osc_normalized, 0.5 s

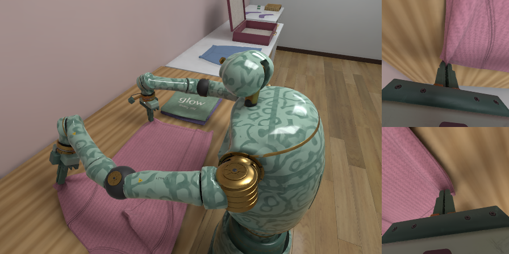R 630 -209 41, 0 0 -100, 88 -48 -1, 2. L 722 288 72, 17 43 -88, -93 38 0, 4. Base. Camera 103 625 725, 27 -75 -61, -94 -35 2

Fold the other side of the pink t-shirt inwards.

[-0.006, -0.001, 0.010, 0.000, -0.001, 0.024, 1.00, -0.007, 0.002, 0.021, 0.000, -0.002, 0.006, 0.97, 0.000, 0.000, 0.000]
